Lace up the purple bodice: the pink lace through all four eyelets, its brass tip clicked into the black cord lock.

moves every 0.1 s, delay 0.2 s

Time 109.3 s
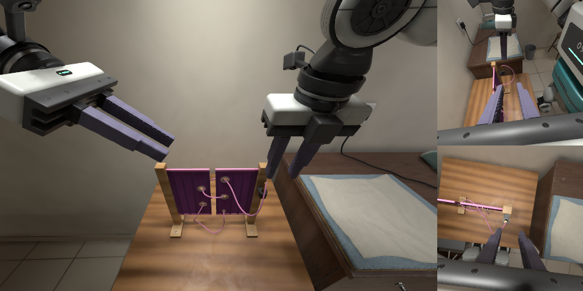C536 R534557306500599515600500501040e605497270 L477538302577564500501500400032e372521257 E500535

hold
hold
hold
hold
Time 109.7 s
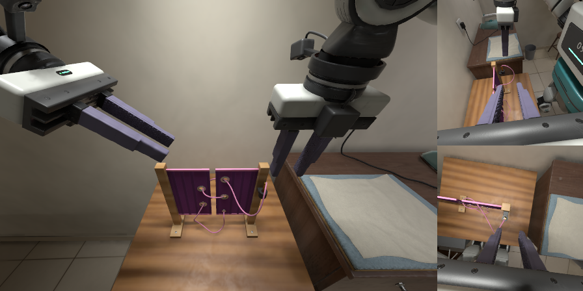C536 R535556305500599515600500501040e605496269 L477538302577564500501500400032e372521257 E500535

hold
hold
hold
hold
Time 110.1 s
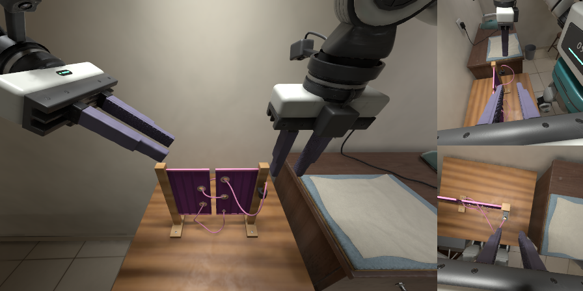C536 R535556305500599514600500501040e605496269 L477538302577564500501500400032e372521257 E500535

hold
hold
hold
hold
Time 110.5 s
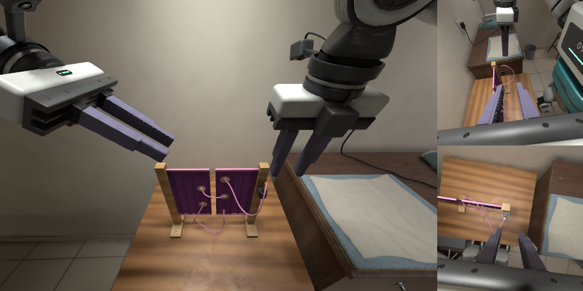C536 R535556305500599514600500501040e605496269 L477538302577564500501500400032e372521257 E500535

done
